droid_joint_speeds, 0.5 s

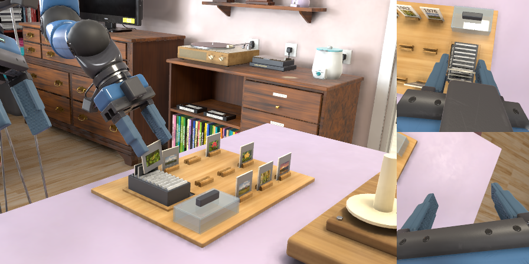R joints 2 6 111 2 -81 146, 585 -229 207, 59 2 -81, 44 -85 30, 94. L joints -29 7 90 -25 -65 25, 573 41 111, 64 9 -77, -7 -98 -17, 49. Torso joints 793. Camera 1096 -549 378, -56 78 -30, 81 59 4

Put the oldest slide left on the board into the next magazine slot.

[0.00, 0.00, 0.00, 0.00, 0.00, 0.00, 0.00, -0.02, 0.01, -0.05, -0.02, 0.02, 0.03, 0.52, 0.000]
